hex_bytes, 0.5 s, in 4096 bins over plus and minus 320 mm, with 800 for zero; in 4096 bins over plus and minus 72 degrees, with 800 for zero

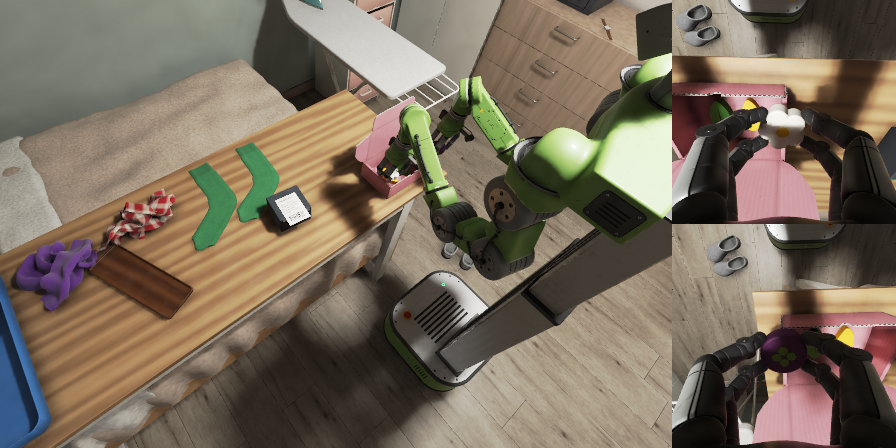R 424 909 914, -7 99 8, -78 0 -62, 36, tips 19 -26 146, 18 26 146, -18 27 146, -18 -27 146. L 241 919 790, -6 99 8, -78 0 -62, 35, tips 18 26 146, 18 -25 146, -18 -26 146, -18 26 146. Base. Camera 1057, 5 85 53, 100 -5 0

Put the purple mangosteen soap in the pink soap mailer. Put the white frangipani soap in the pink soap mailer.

7827B1823800800800D428008008008008008008008008008008008006DB65492680B8027FED5F800800800800800800800800800800800800800800800
